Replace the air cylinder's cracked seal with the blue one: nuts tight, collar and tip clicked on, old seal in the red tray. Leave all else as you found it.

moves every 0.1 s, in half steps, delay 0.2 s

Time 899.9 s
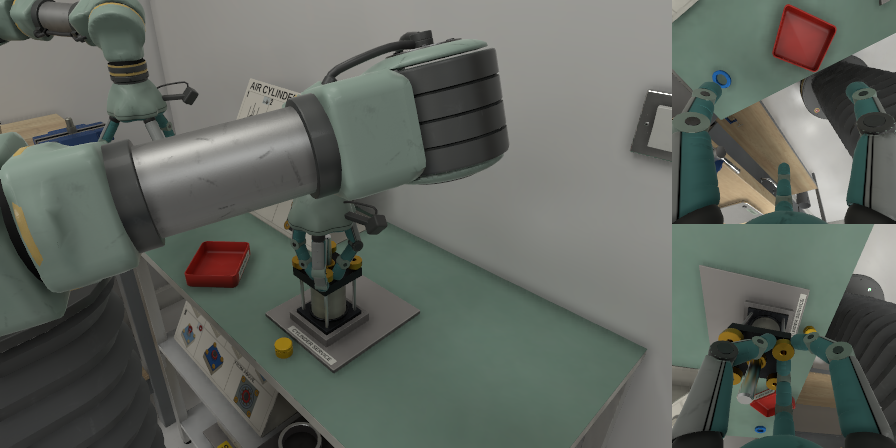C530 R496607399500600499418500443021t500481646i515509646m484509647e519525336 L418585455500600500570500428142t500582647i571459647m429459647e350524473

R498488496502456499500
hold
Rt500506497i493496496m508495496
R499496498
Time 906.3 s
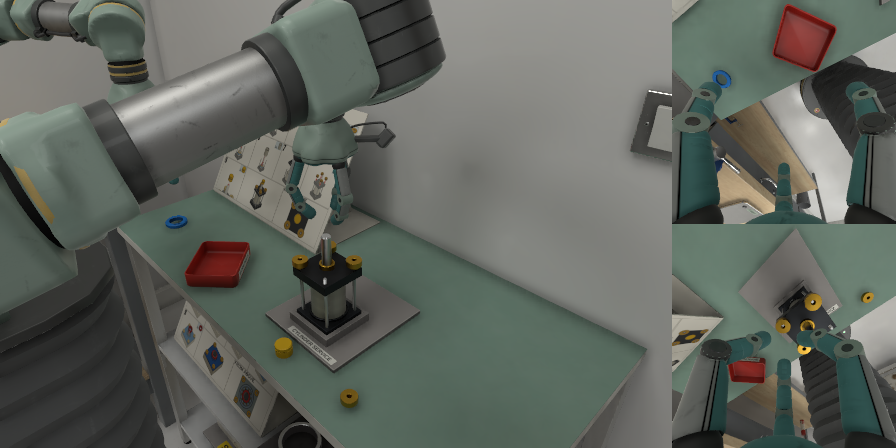C530 R497591420500600500452500412035t500474646i523513646m478513646e510516352 L418585455500600500570500428142t500582647i571459647m429459647e350524473

R499500498500502500500t500501500i498499500m502499500
R499502498500506500500t500505499i494497498m506496498
R501508497500514500500t500501500i498500500m501499500
R501512497500520500500i500501501m499501501
R501522497500522500500t500498501i502501501
R501530497502522499500
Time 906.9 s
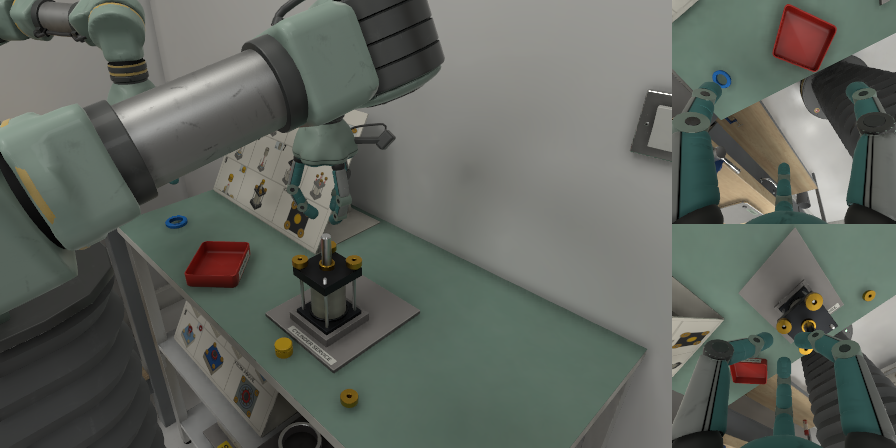C530 R497592420500600500447500415029t500477646i519511646m481511646e510517352 L417585455500600500570500428142t500582647i571459647m429459647e350524473

R501544497m499500500
R500552496500508500500
R500550496
R498542496
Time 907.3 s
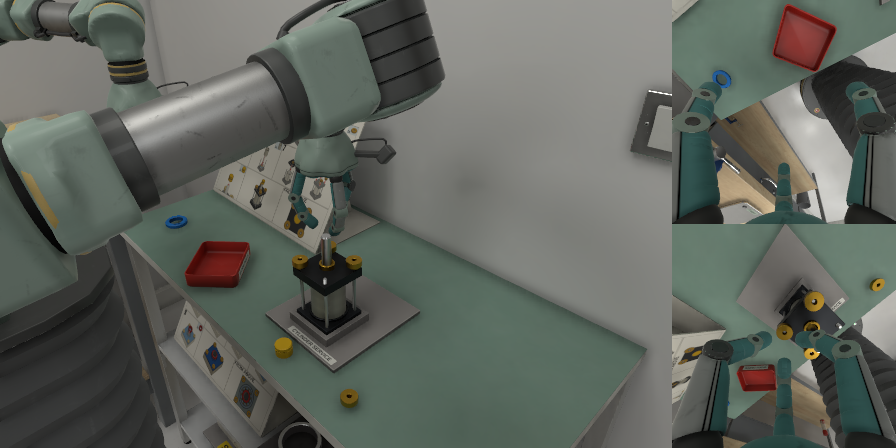C530 R498599420500600500438500421032t500475647i521512646m479512647e510522353 L418585455500600500570500428142t500582647i571459647m429459647e350524473

R499528498
R498518496
R501508497
hold
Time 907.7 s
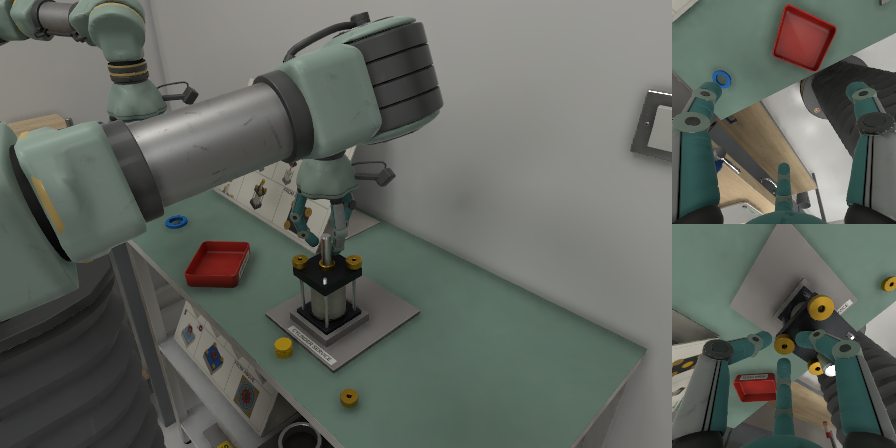C530 R497606420500600499437499422033t500475647i521512646m479512647e511526354 L418585455500600500570500428142t500582647i571459647m429459647e350524473

R501500497
hold
hold
hold
R498498496502498499500t500505500i496498500m505497500
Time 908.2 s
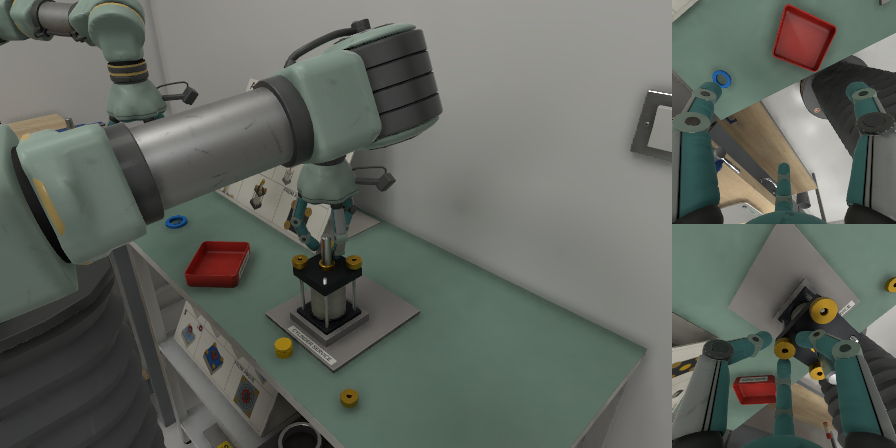C530 R498607420500600499437500422033t500475647i521512646m479512647e511527354 L418585455500600500570500428142t500582647i571459647m429459647e350524473

R497498495502496499500
R499496494500496500500t500505500i496498500
R500496496500496500500t500505500i496498500m505497500
R501498497500496500500t500505500i496498500m501500500
R501498497500488500500t500502500i499499500m503499499
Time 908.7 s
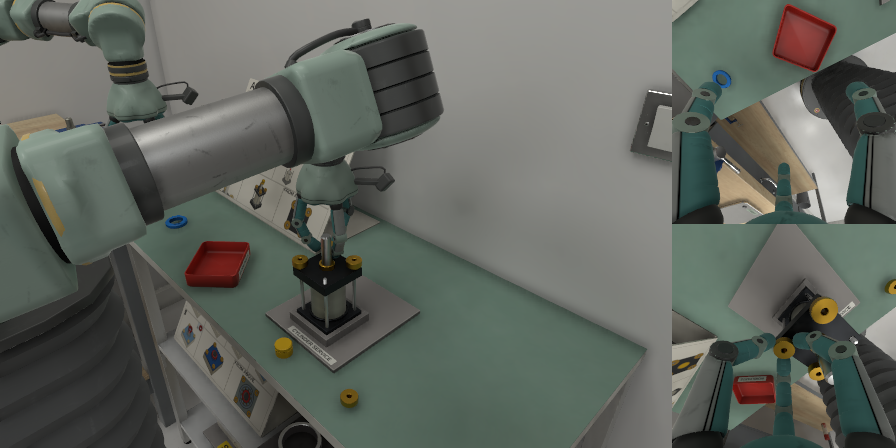C530 R497607420500600500439500421023t500481647i517510647m482510647e511527354 L417585455500600500570500429142t500582647i571459647m429459647e350524473

R500498496500452500500t500509495i489493494m513493493
R500498496501412502500t500514492i482489489m521488488
R498498496501384502500t500515492i481489488m522488487
R500496496501374502500i482489489m521490488
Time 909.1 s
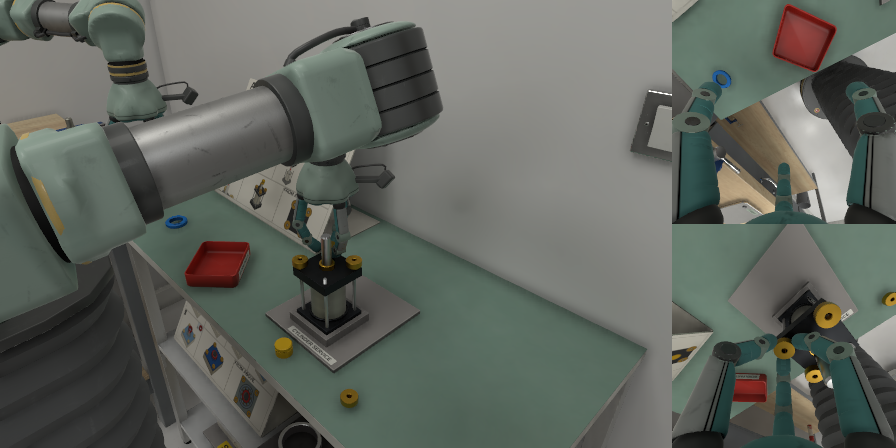C530 R497607420500600500461500408020t500483646i515509646m483509647e511526354 L418585455500600500570500429142t500582647i571459647m429459647e350524473

R500496496502370499500t500516492i480488488m524489486
R500496496502378499500t500518490i478487486m526488484
R500496496500414500500t500520489i476486484m528486482
R500496496500456500500
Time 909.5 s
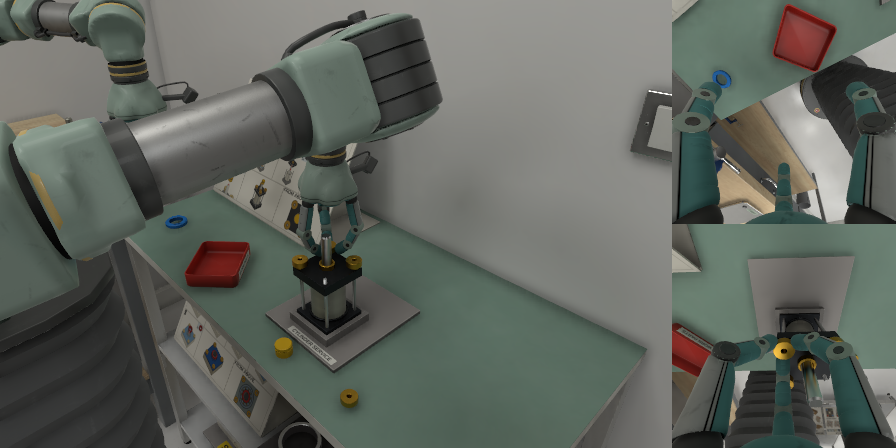C530 R497607420500600500537500407019t500483646i515509646m483508647e510525354 L417585455500600500570500428142t500582647i571459647m429459647e350524473

hold
Rm528487482
hold
Rt500516492i481489488m522490487
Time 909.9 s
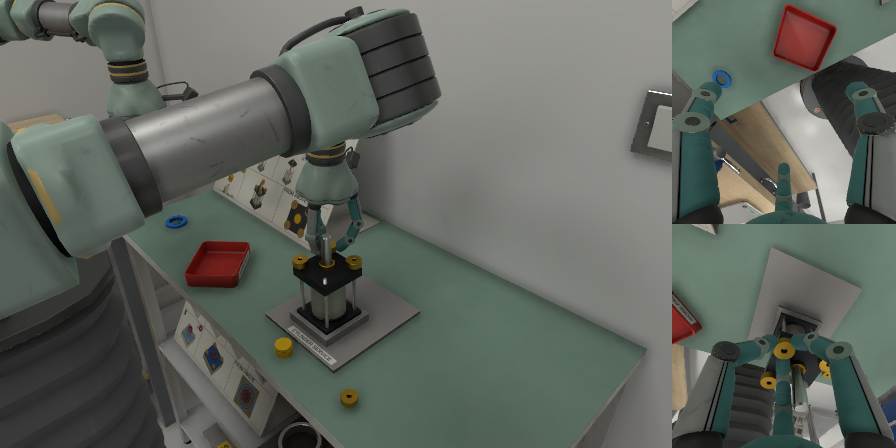C530 R497607420500600500554500416019t500483646i515509646m484508647e510524354 L418585455500600500570500428142t500582647i571459647m429459647e350524473

Rt500505498i493496497m508496497
R500492496t500499500i500501500m499500500
R500482496t500498500i502501500m498501500
R500472496t500498500i502502500m497502500
R501474497t500498499i503502499
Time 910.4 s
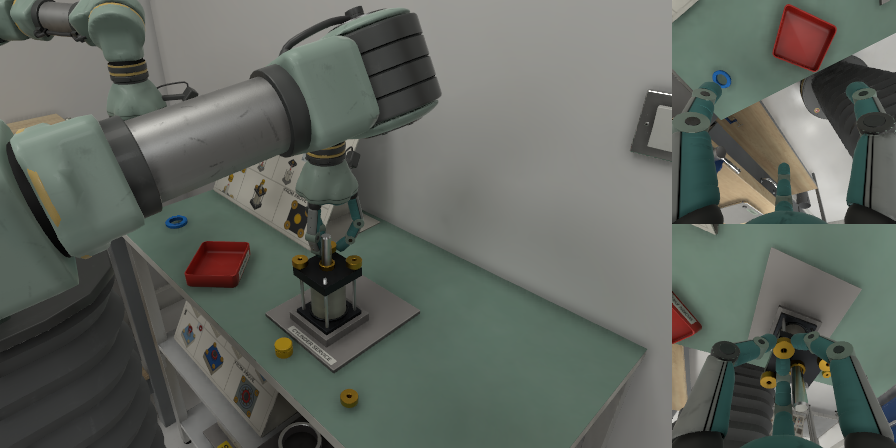C530 R497607420500600500554500416023t500481647i517509646m482509647e510524354 L418585455500600500570500428142t500582647i571459647m429459647e350524473

Ri502501500m498502500
Rt500498500
Ri501501501
hold
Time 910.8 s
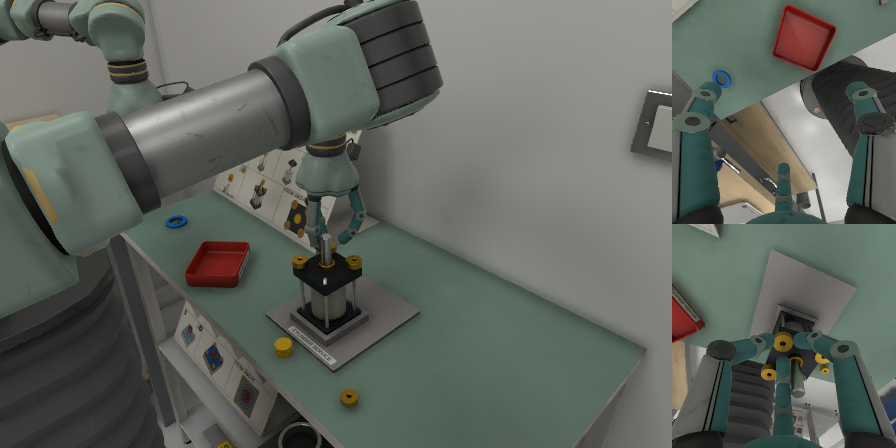C530 R498604420500600500554500416029t500478646i519511646m480511647e510522354 L418585455500600500570500428142t500582647i571459647m429459647e350524473

R498498496500508500500t500504500i497499500m505498499
R498498496500544500500t500505500i496498500m506498500
R498498496500586500500t500505500i496497500m505498500
R500498496500616500500t500505500i496497500m505498500e499504503
R500496496500628500500t500501500i498499500m501499500
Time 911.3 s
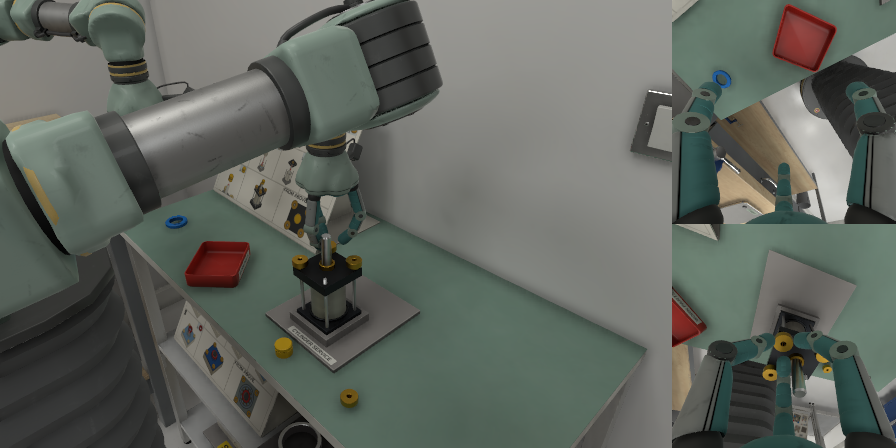C530 R497604420500600500541500409022t500481646i517510647m484510647e510522354 L418585455500600500570500429142t500582647i571459647m429459647e350524473

R501496497500630500500t500506497i491495496m509494495
R501496497500624500500t500501500i498499500m501499500
R501498497500586500500t500508497i490494495m510494495
R500498496499544498500t500514492i483490488m518490488
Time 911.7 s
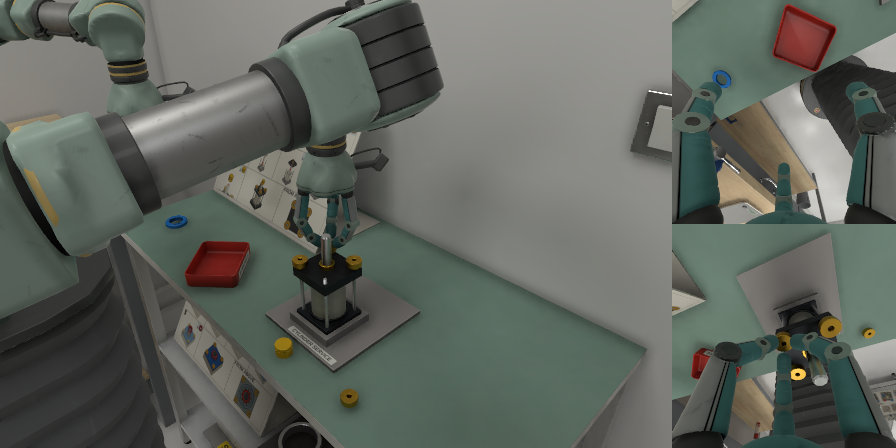C530 R497604420500600500465500406010t500486645i511507645m489506645e510523353 L418585455500600500570500428142t500582647i571459647m429459647e350524473

Rt500498502i502502502m497502502
R498498496t500494503i506504504
Rt500494503
Rt500495501i505503502m495503502
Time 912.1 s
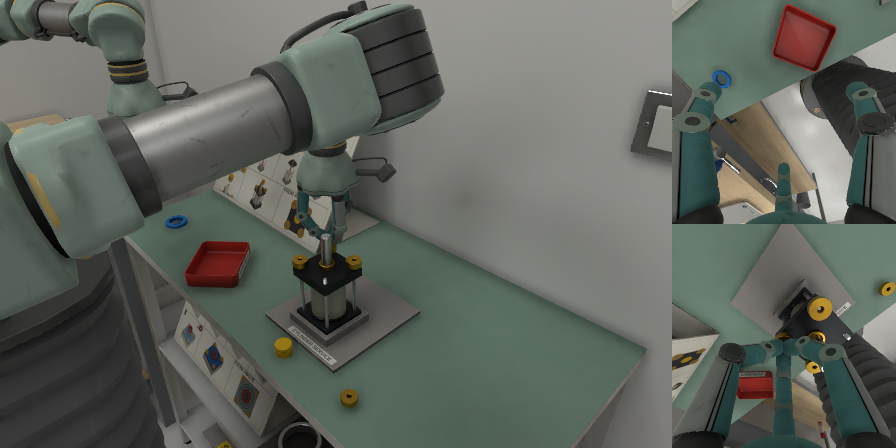C530 R498604420500600500440500420002t500490645i508504644m492504644e510523353 L418585455500600500570500428142t500582647i571459647m429459647e350524473

R500508496m497502500
R500516496501492502500
R500516496501456502500
R501510497500416500500
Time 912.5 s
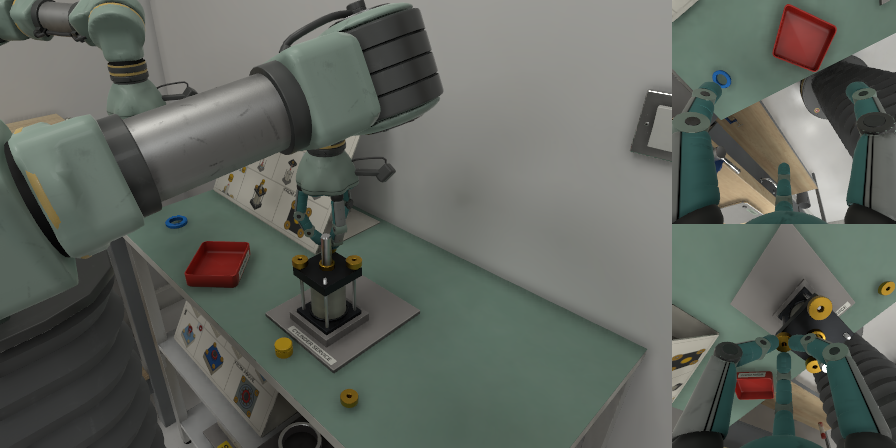C530 R497605420500600500441500420016t500483647i514508647m486508647e510524354 L417585455500600500570500428142t500582647i571459647m429459647e350524473

R501508497500386500500
R501508497500376500500t500501500i501500500m499502502
R503508496500372500500
R502506495502378499500m499503503
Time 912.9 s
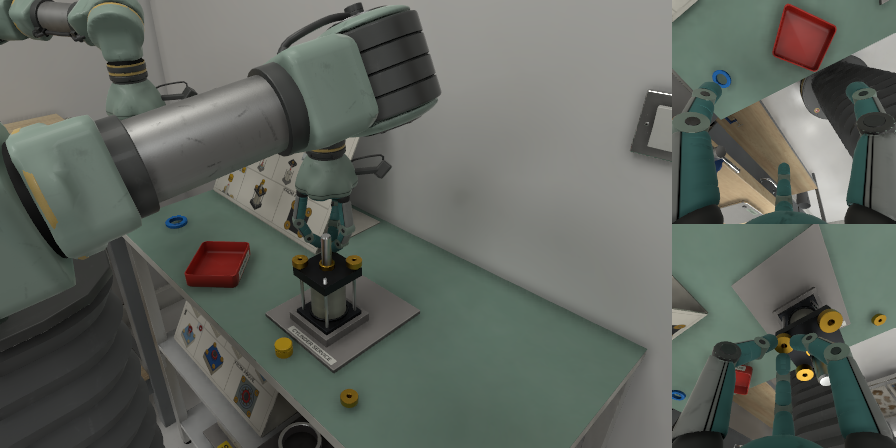C530 R497605420500600500486500401016t500483647i514509647m486507645e510523354 L417585455500600500570500429142t500582647i571459647m429459647e350524473

R502498495502414499500i501499500
R503488496500464500500m498504503
R501488497500530500500
R499490498500580500500m499502501
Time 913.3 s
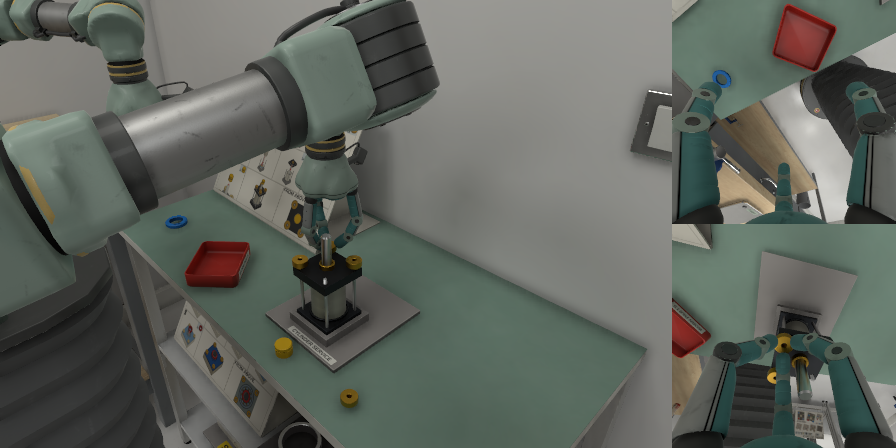C530 R497605420500600500548500412016t500483647i515508647m486507646e510522354 L417585455500600500570500428142t500582647i571459647m429459647e350524473

R498494496500612500500i499500500m500499499
R498496496500624500500m501498499
R500496496499626498500
R500498496499620498500
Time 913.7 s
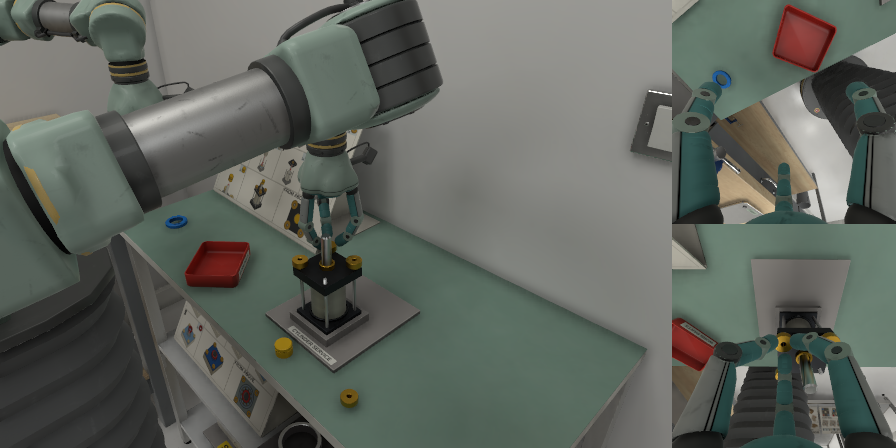C530 R498604420500600500503500400018t500484647i515508647m485509648e510522354 L418585455500600500570500428142t500582647i571459647m429459647e350524473

R501508497500584500500
R498516496500536500500
R498516496500470500500
R500510496500418500500
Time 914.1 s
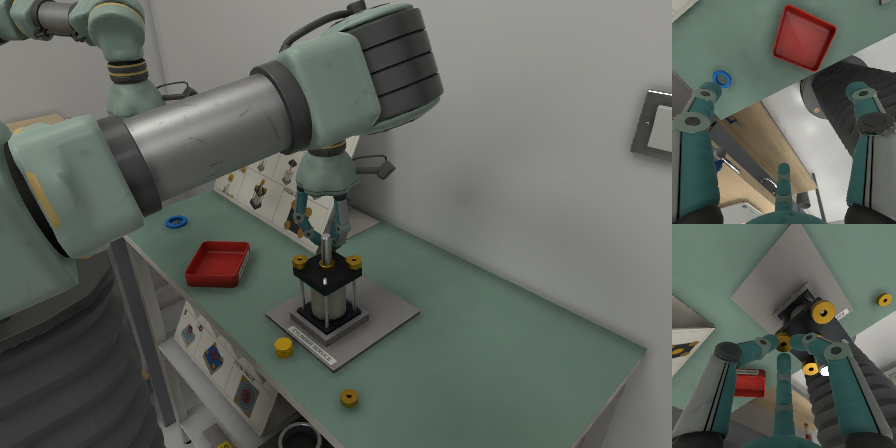C530 R498604420500600500443500418017t500484647i514508647m486508647e510524353 L418585455500600500570500428142t500582647i571459647m429459647e350524473

R500508496500386500500m499501500
R501508497500374500500
R501508497500370500500i501500500
R500504496500376500500m500502501
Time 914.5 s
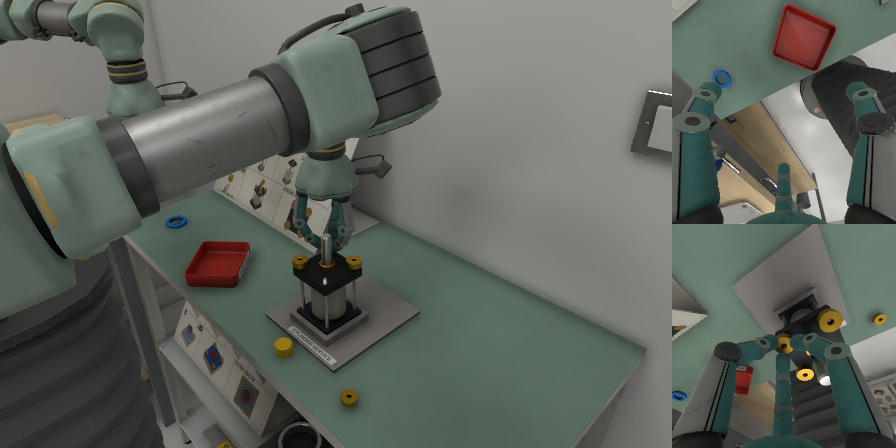C530 R497605420500600500485500401016t500484647i514509647m486507646e510523354 L417585455500600500570500429142t500582647i571459647m429459647e350524473

R500496496500414500500t500499500i501499500m500503501
R500488496500462500500
R500486496500528500500m500503501
R500488496500580500500m500501501
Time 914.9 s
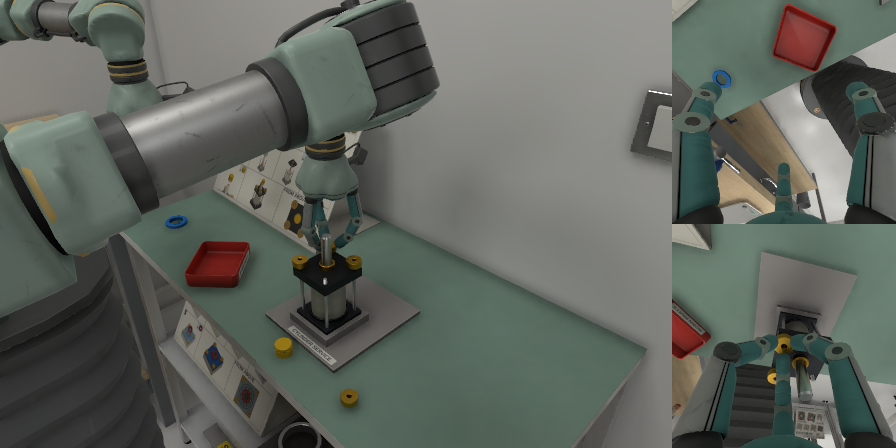C530 R497605420500600500547500412018t500483647i514509646m485508646e509522354 L417585455500600500570500428142t500582647i571459647m429459647e350524473

R500494496500612500500t500501500m500499500
R498498496500622500500
R499498498500626500500
R499498498500620500500
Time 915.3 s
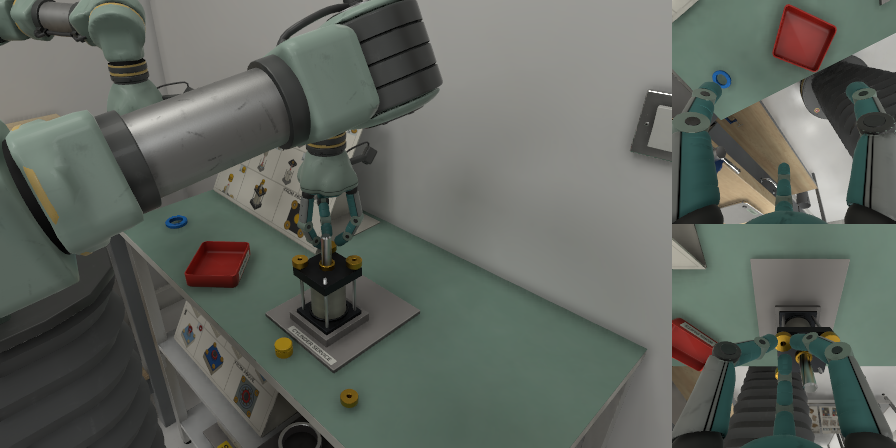C530 R497604420500600500502500400018t500483647i515508646m485509647e510522354 L418585455500600500570500428142t500582647i571459647m429459647e350524473

R501506497500584500500
R500516496500536500500
R500516496500470500500
R500508496502418499500
